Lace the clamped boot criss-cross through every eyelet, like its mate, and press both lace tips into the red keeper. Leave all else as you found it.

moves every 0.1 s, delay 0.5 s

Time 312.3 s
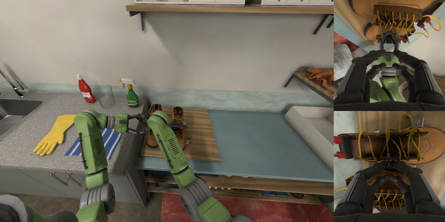C542 R500648372518581555498556417001t518491646i518508646m482504648r482493647e524630276 L468623356585544529501444583014t519515646i518485646m482485647r482515647e437636276

R500492494497498509500
R501488493496498513500
R502484492495498516500
R503484491494499518500t500504498i500494497m500491496r500509496
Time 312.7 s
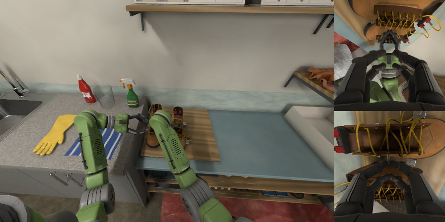C542 R497647372509583556498556417002t518491647i518508647m482505648r482493648e525630276 L468623356585544529501444583014t519515646i518485646m482485647r482515647e437636276

R503484491493499519500t500505498i500493497m500490496r500510496
R504484492493498519500t500506498i500492497m500489495r500511495
R505482493493498518500t500506497i500491496m500488494 L503495500498500498500
R507482494493498518500t500507497i500490496m500487494r500513494 L506487502493501495500
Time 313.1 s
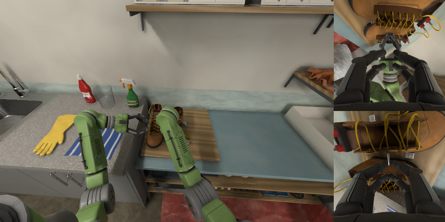C542 R496642369492585552491551414002t518491647i518508647m482505648r482493647e529630277 L468623356585544529501444583014t519515646i518485646m482485647r482515647e437636276

R508481495493499519500 L509480503489501492500
R509480497493499519500 L511476504487501489500
R510478498494498519500 L511474504486501488500
R511478498494498519500 L511474503486502489500
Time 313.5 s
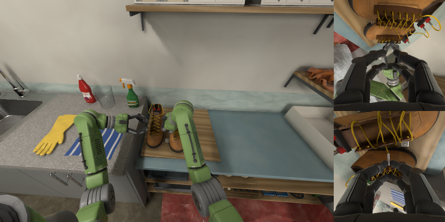C542 R496635366468584543480539410001t518491646i518508646m482505648r482493647e535627278 L468622356585544528501445583014t519515646i518485646m482485647r482515647e437636277

R510478498493498519500 L511474503487502489500
R510478498493498518500 L511474504487501488500
R510478498494498518500t500505498i500491496m500489495r500511495 L511475504486501488500
R510478498494499519500i500492497m500490495r500510496 L511475503486501489500
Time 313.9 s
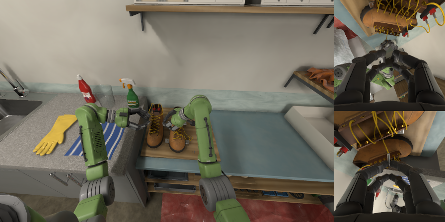C542 R499626364445576535473524407001t518491646i518508646m482504648r482493647e542624280 L472612358592535519495462592014t519515646i518485646m482485647r482515647e436631283

R510479498494499519500t500504498i500493497m500491496r500509496 L511474503486501489500
R510479497494498519500t500505498m500490495r500510496 L511474503486501488500
R510479497494498519500t500504498m500491496r500509496 L512475503487501488500
R510479498494498518500t500505498m500490495r500510496 L512476503487501488500
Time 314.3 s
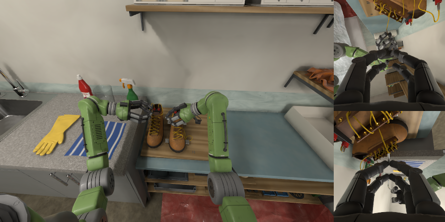C542 R502616364426561527472507404001t518491646i518508646m482504648r482493647e549621283 L477601360597522511493483598014t519515646i518485646m482485647r482515647e435626289

R509479498494499518500t500506498i500492497m500489495r500511495 L514479502487501489500
R509479498494499519500t500504498i500495498m500492496r500508496 L519484500486501489500
R509479497494498519500t500503499m500492497r500507497 L522492498487501489500
R510479497494498519500t500504498i500494497m500491496r500508496 L523498497490501491500
